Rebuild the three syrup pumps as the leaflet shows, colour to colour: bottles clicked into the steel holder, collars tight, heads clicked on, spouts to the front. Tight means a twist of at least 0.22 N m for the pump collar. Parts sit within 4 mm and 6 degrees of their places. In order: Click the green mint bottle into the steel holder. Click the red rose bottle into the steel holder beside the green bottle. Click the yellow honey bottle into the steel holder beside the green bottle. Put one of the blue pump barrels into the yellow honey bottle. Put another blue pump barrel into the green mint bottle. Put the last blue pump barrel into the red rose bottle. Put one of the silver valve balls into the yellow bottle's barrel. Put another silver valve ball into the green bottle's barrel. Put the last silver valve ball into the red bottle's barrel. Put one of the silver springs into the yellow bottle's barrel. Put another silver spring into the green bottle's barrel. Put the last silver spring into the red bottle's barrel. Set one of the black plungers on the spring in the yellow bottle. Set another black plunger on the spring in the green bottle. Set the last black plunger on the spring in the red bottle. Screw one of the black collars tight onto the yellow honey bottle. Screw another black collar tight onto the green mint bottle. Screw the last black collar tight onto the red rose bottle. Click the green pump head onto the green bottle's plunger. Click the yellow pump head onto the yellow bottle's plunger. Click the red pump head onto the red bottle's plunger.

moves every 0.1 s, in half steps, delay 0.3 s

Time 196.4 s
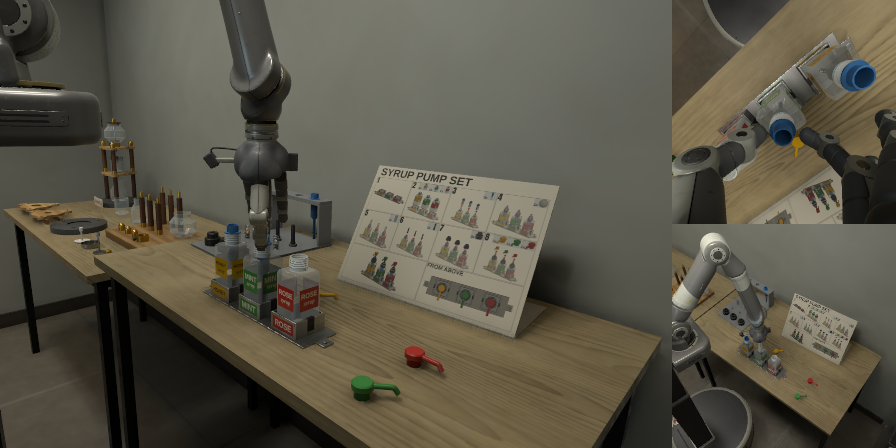C514 R470551458500600505496495600040t500467676i530613666m500530678r470615665e435389458

R511454561500494500500r500502498
R515468585498492500500i500501499
R514484599498490502500
R516494603500490502500e483516561
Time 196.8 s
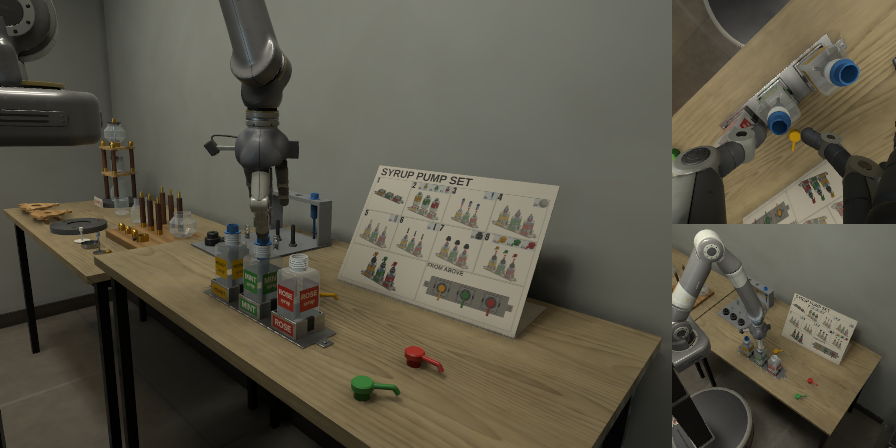C514 R470543462500600506494494600040t500467676i530624657m500530678r470623658e426384462

R518498601500492500500
R518498603500492500500
R516498603500490500500
R516500601502490500500
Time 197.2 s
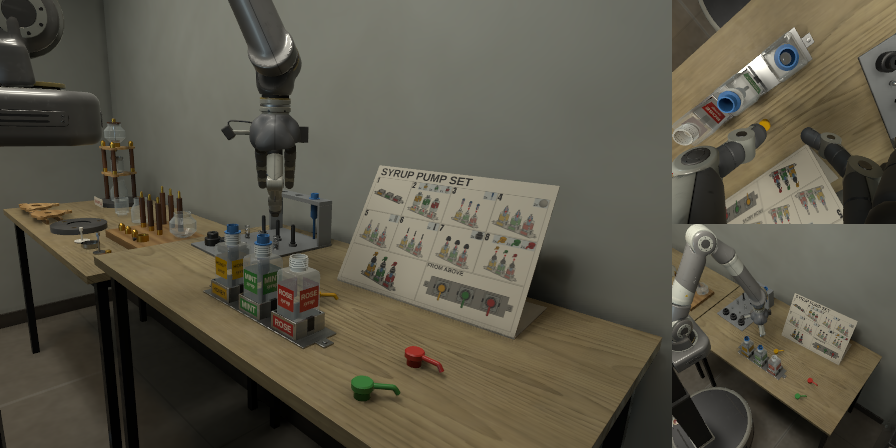C514 R474540483499600505487495599040t500467676i530624657m500530678r470624657e422387475

R518500601502490500500
R518498603502490500500
R516498603502492500500
R516498601500492500500e495538548
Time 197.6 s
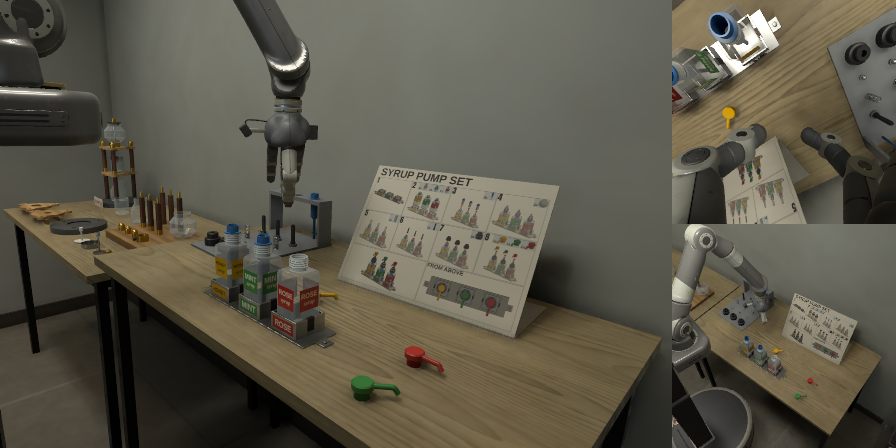C514 R477539506499600504480496598040t500467676i530625657m500530678r470624657e420393486

R518498601500490500500e495540548
R518498601502490500500e502542542
R516500601502490500500
R516500601502490498500
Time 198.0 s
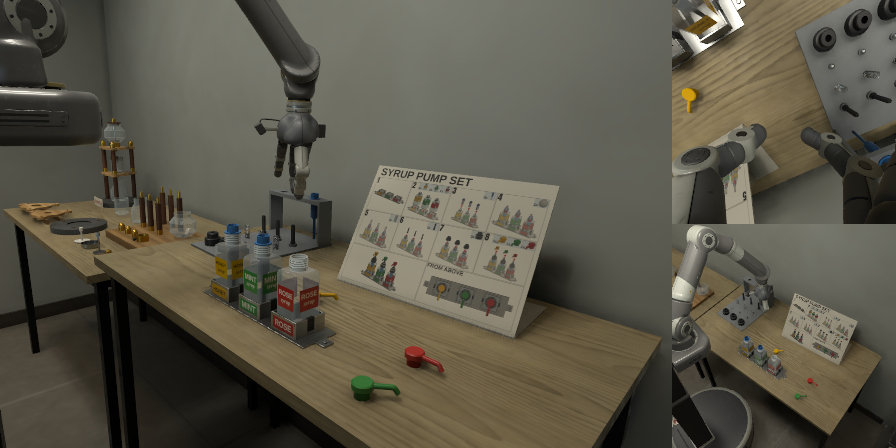C514 R481539529498600504474496596040t500467676i530625657m500530678r470624657e420402496

R518498601502492498500
R518498601502492500500
R518500601502490500500
R517504597502492500500
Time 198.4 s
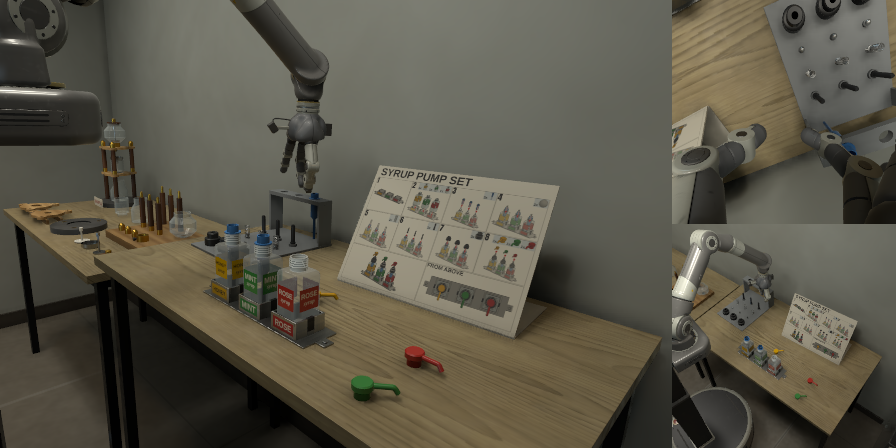C514 R485539552498600504467496594040t500467676i530625657m500530678r470624657e421413505

R515506589502492500500
R511514561
R506518532502496498500
R503512512
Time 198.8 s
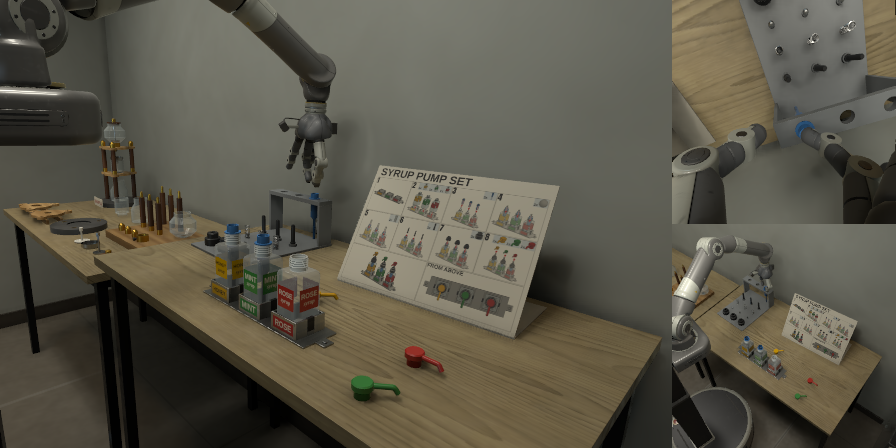C514 R488539574497600503461495592040t500467676i530625657m500530678r470624657e425430512

hold
hold
hold
R500510498
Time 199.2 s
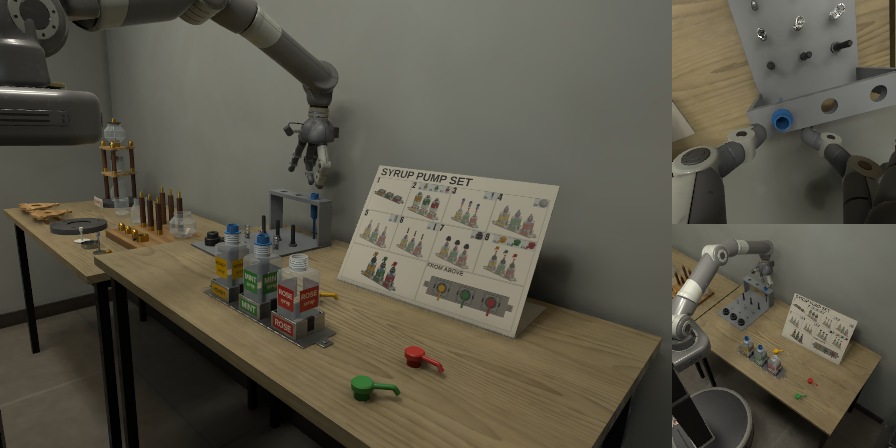C514 R489542581497600504458495591040t500467676i530625657m500530678r470624657e426435513

R500522498
R500530498500502498500
R500532498
R500526500
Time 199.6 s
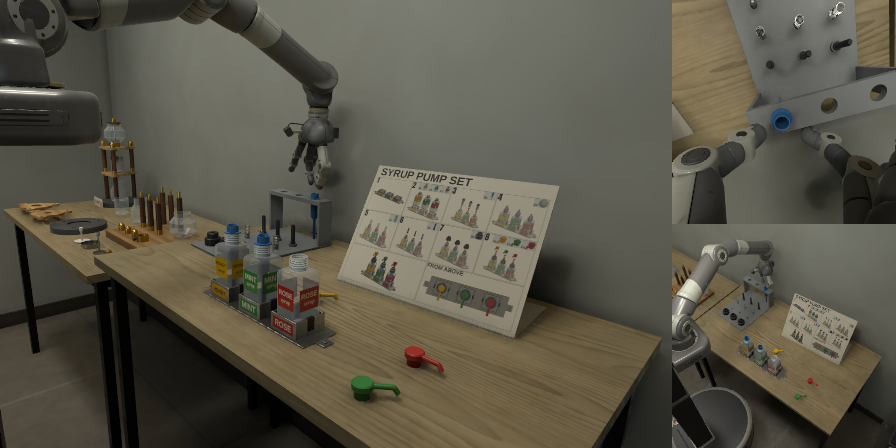C514 R489543580497600504458495591040t500467676i530625657m500530678r470624657e427436514

R500520500
hold
hold
R500502500
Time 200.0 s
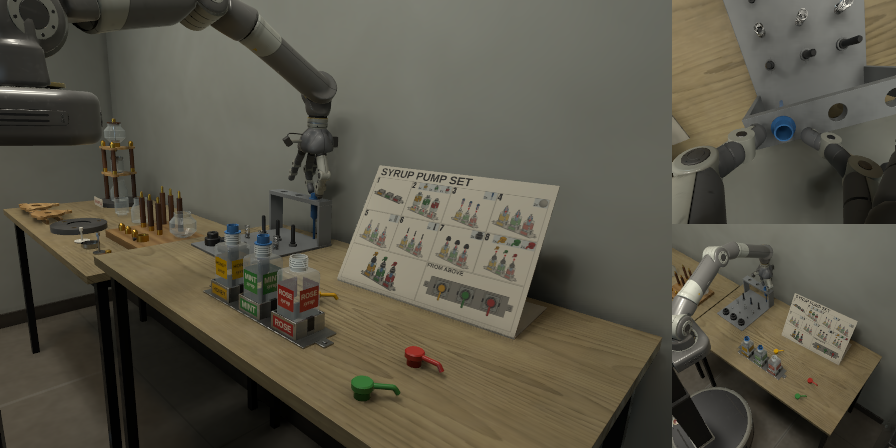C514 R489550580498600504459495591040t500467676i530625657m500530678r470624657e427439514

hold
Rt500504500m500496500
Rt500511500m500488500
Rt500511500
Rt500503500m500496499
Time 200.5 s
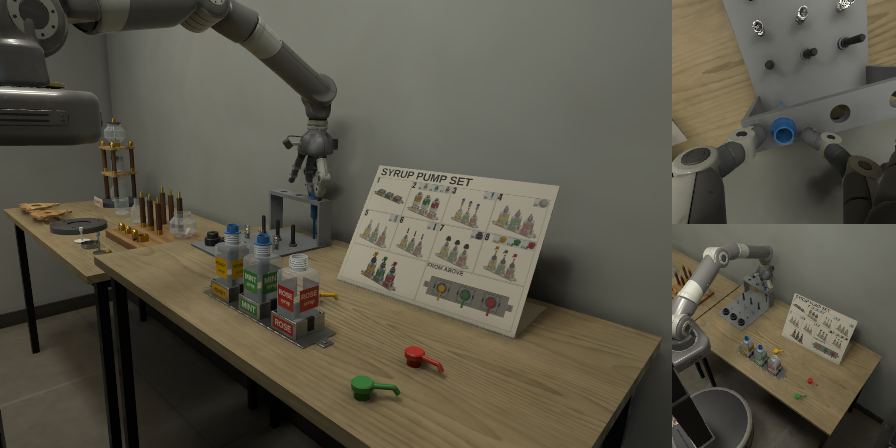C514 R489550580498600504459496591039t500468676i530625657m500530678r470624657e427439514

Rt500512496i500495504m500482493r500496504
Rt500521492i500493506m500468485r500493506
Rt500529487i500493506m500460478r500493506
Ri500492506r500492506
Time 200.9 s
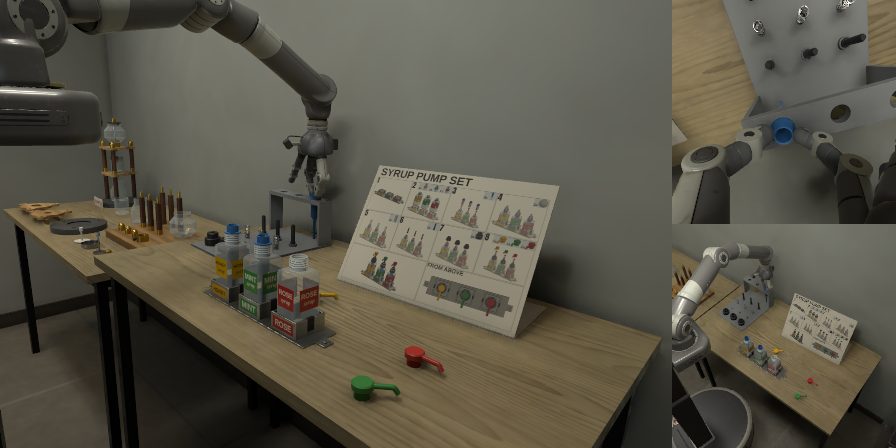C514 R489551580498600504459496591020t500476675i530624658m500519677r470624657e427439514

Ri500492506m500462479r500492506
Rt500526488i500492506m500462480r500492506
Ri500492505m500463480r500492505
R500496500t500523490i500492505m500466483r500492505
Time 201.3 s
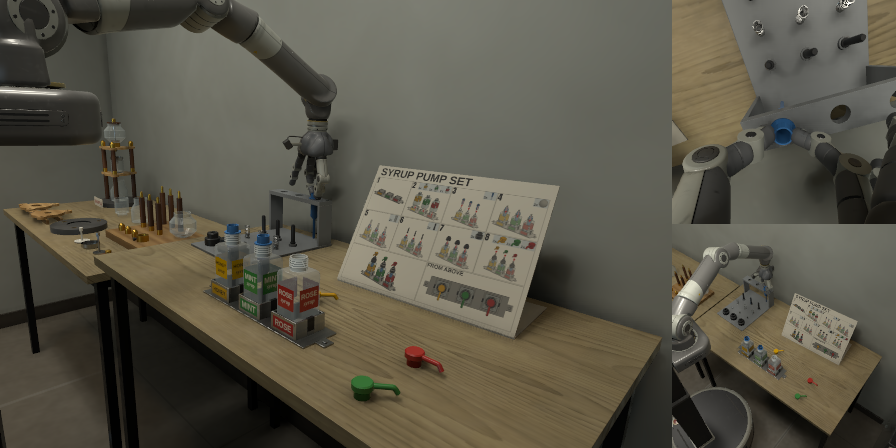C514 R489551580498600504459495591016t500478675i530614665m500518676r470614665e427439514

R500480500t500519492i500492505m500471487r500492505e490490501
R500460500t500517494i500492505m500475489r500492505
R500436500t500515495i500493504m500478491
R500418500t500513496i500496502m500480492
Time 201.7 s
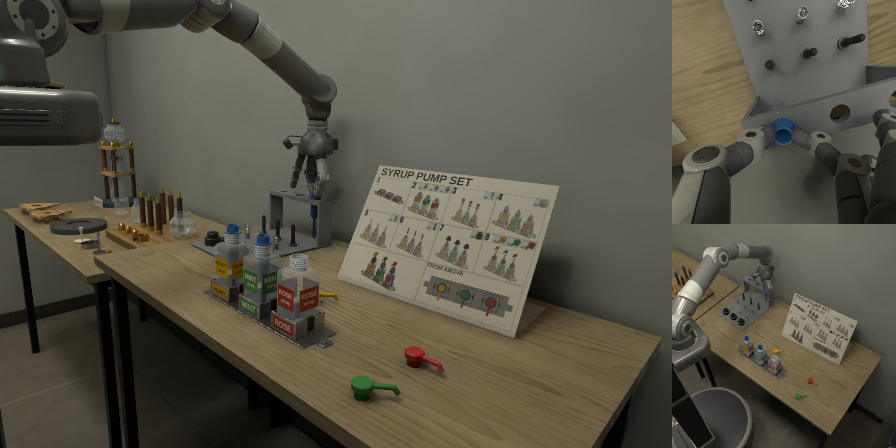C514 R489549580498600504459495591016t500478675i530605672m500518677r470605672e426438515

R500412498t500512496m500481493r500499500
R500414498i500499500m500482493
R500414500t500511496i500498500m500483494
R500416494r500498501
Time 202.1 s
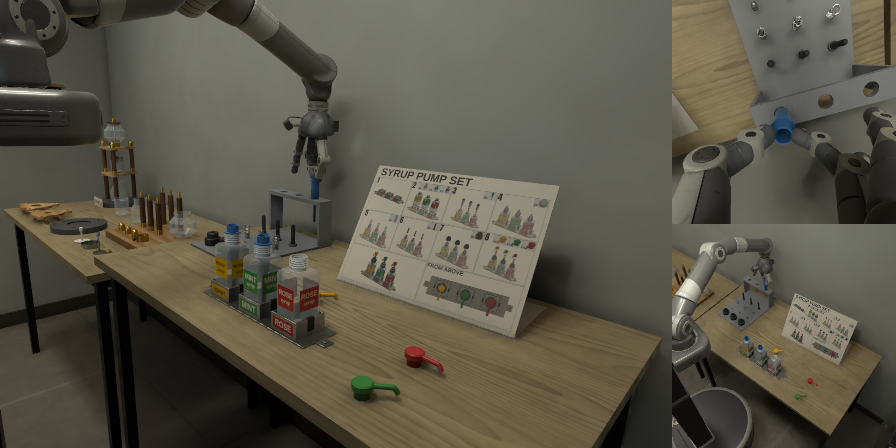C514 R489533580498600505459495591017t500478675i530598675m500518677r470599675e424429512

R500438462500502500500i500497501m500484494r500497501
R498464426500506500500e476428469
R497484404500508502500t500510496r500497501e476428463
R498494396500508502500e482434459
